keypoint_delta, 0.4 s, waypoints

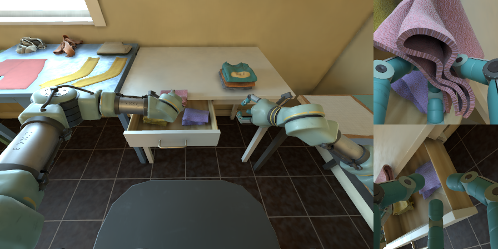R 228 405 429, -24 58 78, 17 82 -55, 28, tips 0 -22 147, 19 11 147, -19 11 147. L -61 467 544, 1 59 81, 0 -81 59, 13, tips 0 17 145, 12 -7 145, -11 -7 144. Base. Head 0 49. Camera 1294, 0 75 66, 100 0 0

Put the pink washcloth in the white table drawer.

R500500500501504498499496502t500500500i501500500m500500500 L532491478501529481500506492t500487494i485509491m514508492 B500500500 E499500
